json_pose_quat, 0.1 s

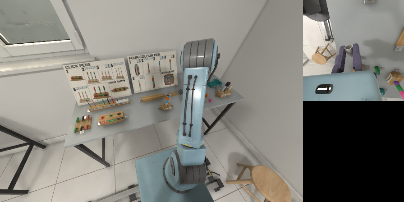R 430 -227 65, -5 22 -97, 97 23 0, 19. Camera 16 162 610, 65 -19 -73, -28 -96 0
{"arm": {"position": [0.430, -0.227, 0.065], "rotation": [0.090, -0.618, -0.778, -0.072], "gripper": 0.019}}

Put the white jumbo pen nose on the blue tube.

{"arm": {"position": [0.431, -0.220, 0.073], "rotation": [0.036, -0.507, -0.861, -0.021], "gripper": 0.000}}
